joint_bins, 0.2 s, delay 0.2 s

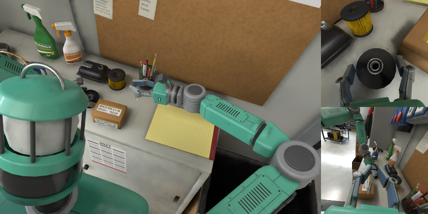R joints 111 43 70 111 12 -23 86, 481 -16 1249, 5 98 -17, 100 -5 -1, 16. L joints 128 38 25 122 7 17 110, 534 213 1022, 57 -45 -69, -62 -78 0, 95. Torso joints 402. Base. Camera -45 -204 1863, 60 9 -79, 29 -95 11

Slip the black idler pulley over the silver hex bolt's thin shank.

128 128 128 128 128 128 128 15 127 128 128 128 128 128 127 209 129 128 128 128
